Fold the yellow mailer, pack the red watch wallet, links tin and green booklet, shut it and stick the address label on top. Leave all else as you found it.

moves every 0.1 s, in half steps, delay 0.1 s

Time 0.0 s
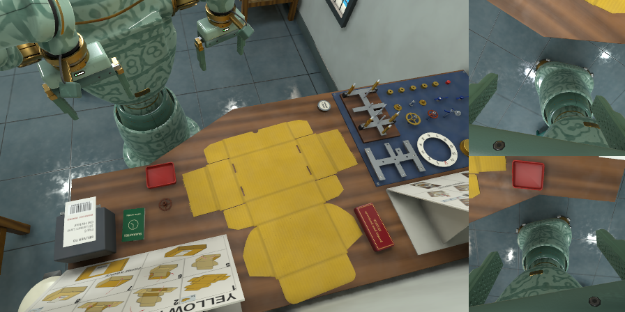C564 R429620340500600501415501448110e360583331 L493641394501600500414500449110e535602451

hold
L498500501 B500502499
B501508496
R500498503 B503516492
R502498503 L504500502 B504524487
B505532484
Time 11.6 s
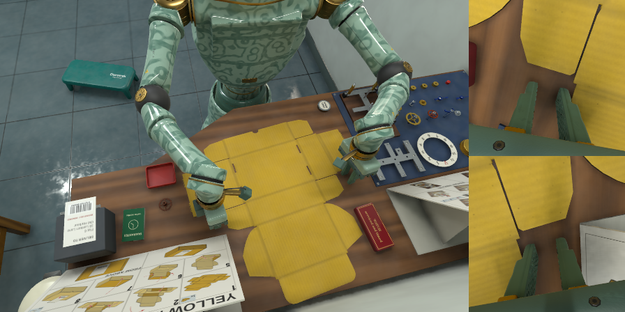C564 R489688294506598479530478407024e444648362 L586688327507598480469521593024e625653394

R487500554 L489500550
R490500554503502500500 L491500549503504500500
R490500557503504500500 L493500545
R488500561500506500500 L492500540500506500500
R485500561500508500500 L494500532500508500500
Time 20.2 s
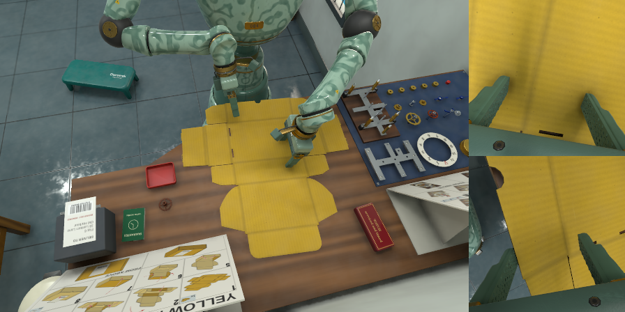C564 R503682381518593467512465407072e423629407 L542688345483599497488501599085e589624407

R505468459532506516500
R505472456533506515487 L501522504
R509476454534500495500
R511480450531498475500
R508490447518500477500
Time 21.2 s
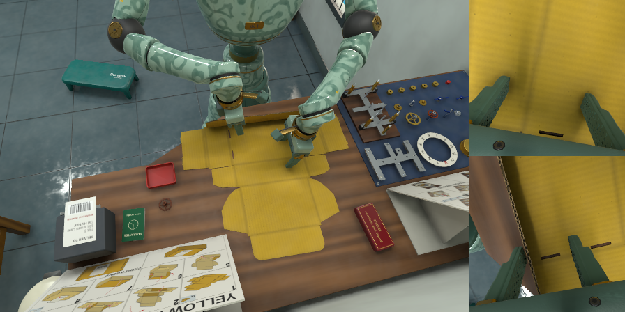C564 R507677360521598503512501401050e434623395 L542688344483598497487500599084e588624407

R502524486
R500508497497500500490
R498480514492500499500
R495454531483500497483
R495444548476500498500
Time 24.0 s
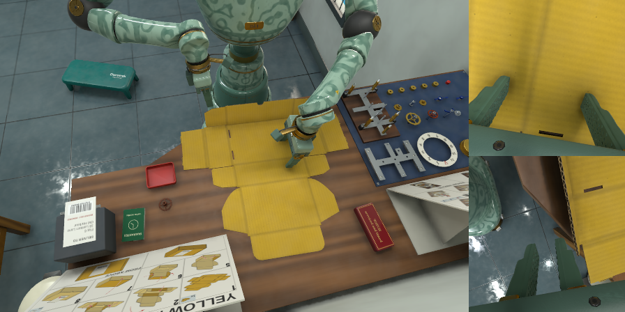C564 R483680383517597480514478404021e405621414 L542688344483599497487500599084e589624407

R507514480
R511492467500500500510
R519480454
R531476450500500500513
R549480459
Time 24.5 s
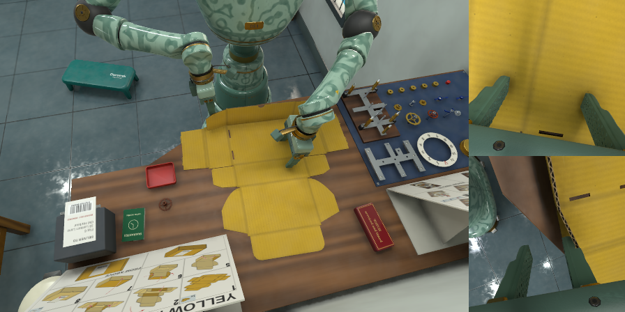C564 R488678374517597480515478404049e410622409 L542688344483599497487500599084e589624407

R563490471
R567498486
R563502498500500500482
R557504510
R553504518499500498483
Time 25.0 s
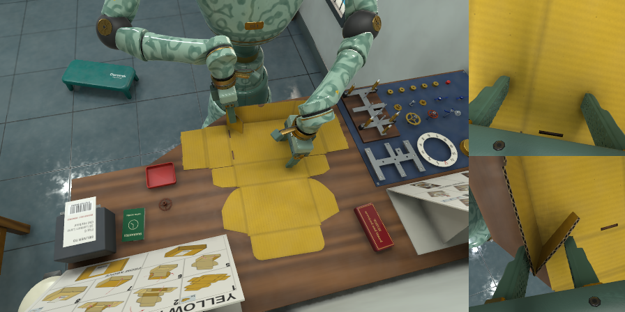C564 R504677371516597480515478404032e425626402 L542688344483599497487500599084e588624407

R551504519
R553504515
R553502511
R549500509
R530500503
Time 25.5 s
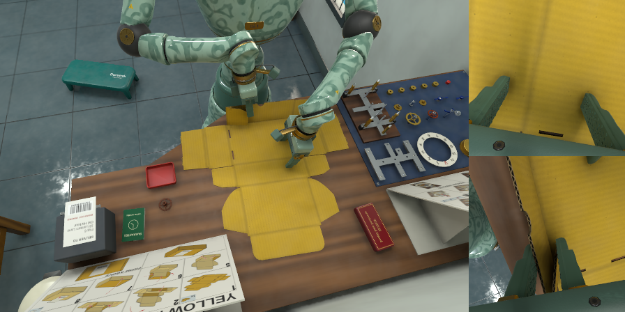C564 R518678376517596480515477404022e438630400 L542688344483598497487500599084e588624407

R503502498500500500497
R457502492
R422502488
R431500491
R462500493502500499480
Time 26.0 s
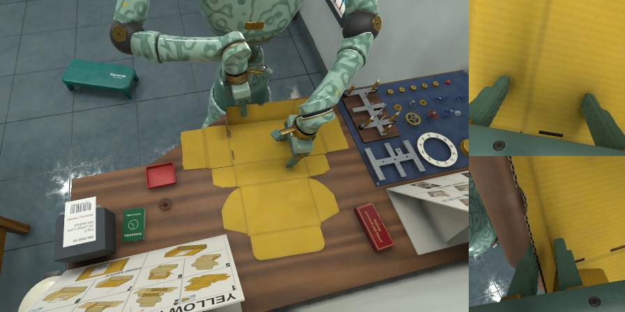C564 R507678375517596479515477404019e427627402 L542688344483599497487500599084e589624407

R488502497
hold
hold
L501500504
L503474508500504500479
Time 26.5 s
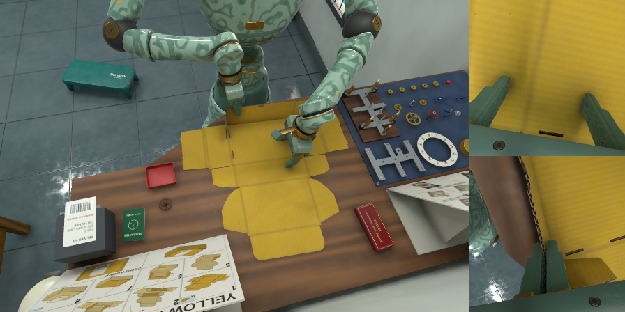C564 R506678374518596480515477404003e426627402 L542688345483599498488500599085e589624407

R496502498 L514436519494502499500
R498502501 L528408539490498497473
L536414566488498497500
L539432588485498496479
L541452604484498495500
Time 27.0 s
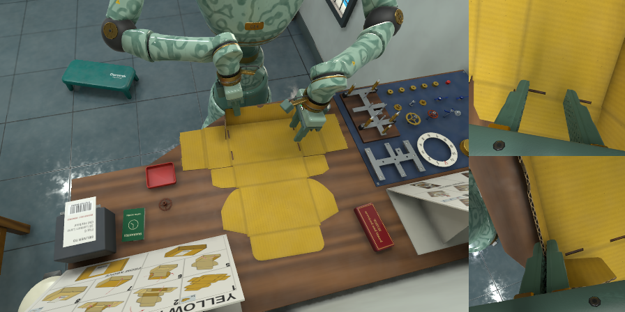C564 R505678374518596480515477404003e425627402 L549668358485598487487511599019e609623415

L543464610484498495500
L544478614486498495500
L543494613490498497500
L540520605
L534542587
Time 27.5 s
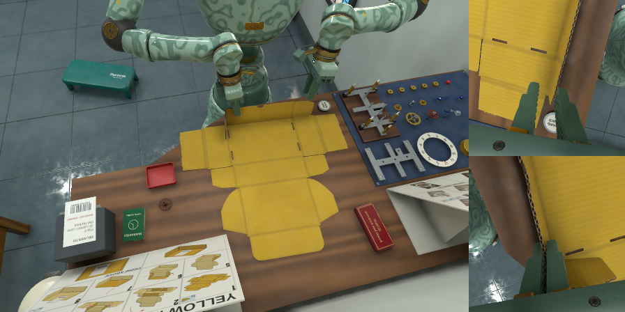C564 R505678374517596480515477404003e425627402 L560665387489596475485523596020e630621436

L519554546
L503558508
L496552491
L496540488499500498508
L496520478
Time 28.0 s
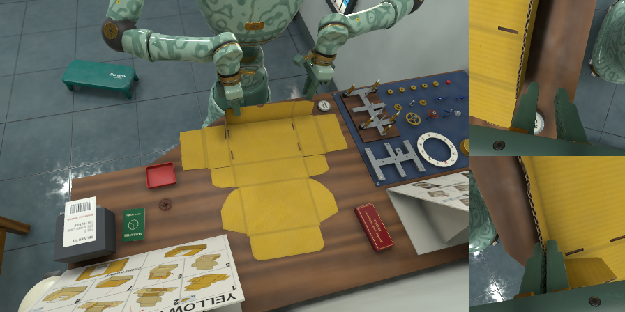C564 R505678374517596480514477404003e425627402 L562680391489596476485523596028e630625443

L498500467500500500509
L496488454
L485488449500500500513
L464490454
L447492465500500500497
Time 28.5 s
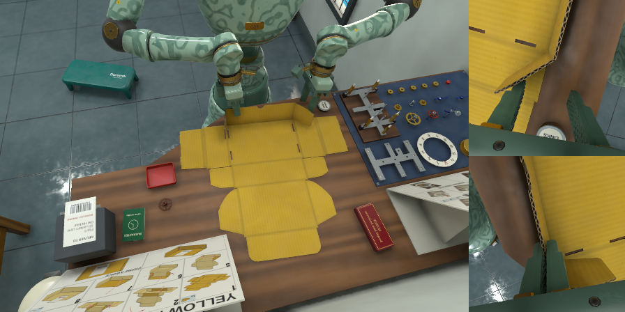C564 R505678374517596479513477404003e426627402 L558678380489597476485522596049e624627434

L439496480
L439498490498500501483
L443500500
L444502504498500501490
L445504506
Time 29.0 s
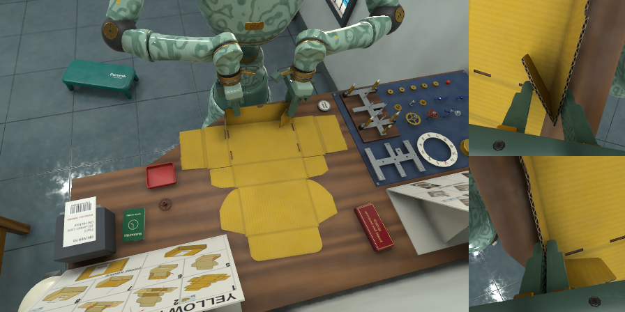C564 R505678374517596480514477404003e425627402 L542678377489596476485523596021e612631426

L444502504
L446500500
L452494498
L475458506
L499428516
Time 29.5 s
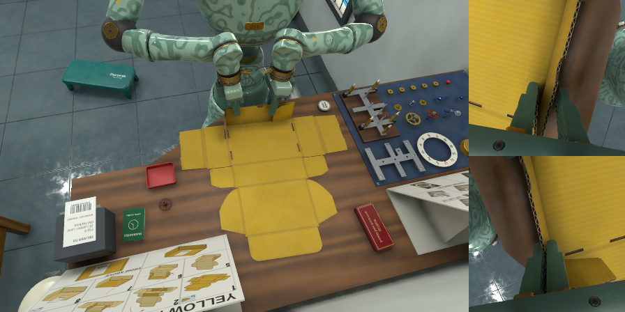C564 R505678374517596480514477404003e426627402 L530674378489596476485523596021e602633421

L507446512e506488491
L504480505
L501498502
hold
hold
